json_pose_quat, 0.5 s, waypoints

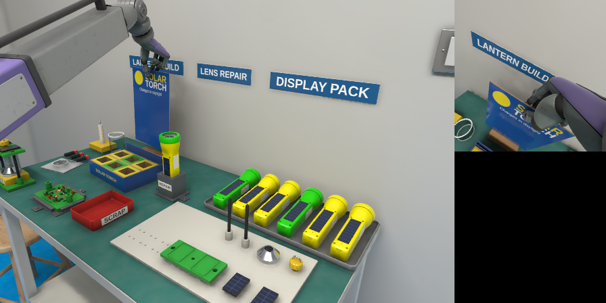R 818 409 323, -4 25 -97, 100 8 -2, 0, tips 15 41 122, 23 55 121, 6 54 123, -8 28 66, -17 31 57. Base. Camera 165 -515 490, 70 61 -37, 67 -75 2
{"arm": {"position": [0.818, 0.409, 0.323], "rotation": [0.103, -0.672, -0.729, -0.080], "gripper": 0.000, "thumb": [0.015, 0.041, 0.122], "index": [0.023, 0.055, 0.121], "middle": [0.006, 0.054, 0.123], "ring": [-0.008, 0.028, 0.066], "little": [-0.017, 0.031, 0.057]}, "base": [0.000, 0.000, 0.000]}

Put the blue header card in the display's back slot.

{"arm": {"position": [0.744, 0.386, 0.339], "rotation": [0.108, -0.673, -0.725, -0.100], "thumb": [0.016, 0.053, 0.117], "index": [0.022, 0.050, 0.119], "middle": [0.006, 0.047, 0.120], "ring": [-0.008, 0.029, 0.064], "little": [-0.016, 0.030, 0.059]}, "base": [0.000, 0.000, 0.001]}
